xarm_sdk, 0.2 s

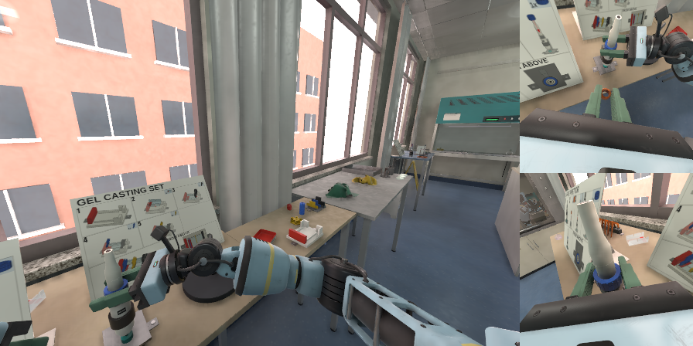R 638 -44 1000, 46 86 -24, 88 -47 0, 42. L 477 27 1097, 57 -33 -75, -51 -86 -1, 18. Base. Camera 194 -65 1330, 72 -66 -24, -68 -74 0
right.set_servo_cartesian([638.2, -44.2, 1000.4, 178.8, -76.3, 62.9])
right.set_gripper_position(328)
left.set_servo_cartesian([477.2, 27.2, 1096.7, -179.2, -41.4, -31.2])
left.set_gripper_position(136)
base.move(0.0, 0.0, 0.0)

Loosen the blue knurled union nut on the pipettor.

right.set_servo_cartesian([651.9, -30.0, 1000.8, 178.6, -76.1, 63.3])
right.set_gripper_position(322)
left.set_servo_cartesian([477.3, 28.6, 1096.6, -179.3, -41.4, -31.1])
left.set_gripper_position(1)
base.move(-0.1, 0.2, 0.0)
